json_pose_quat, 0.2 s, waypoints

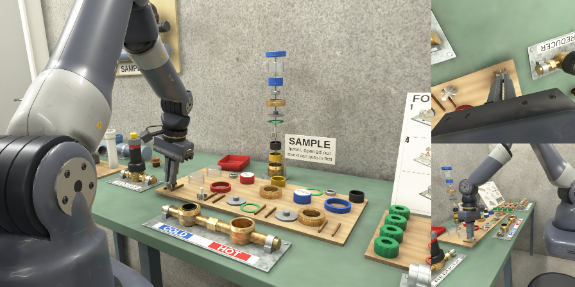R 509 227 48, -1 20 -98, 1 98 20, 7. Base. Camera -89 -372 340, 79 57 -23, 58 -81 -4
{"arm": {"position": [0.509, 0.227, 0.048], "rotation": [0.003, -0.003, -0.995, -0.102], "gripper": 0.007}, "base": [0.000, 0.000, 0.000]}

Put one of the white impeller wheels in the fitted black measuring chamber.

{"arm": {"position": [0.508, 0.227, 0.047], "rotation": [0.003, -0.003, -0.994, -0.110], "gripper": 0.000}}
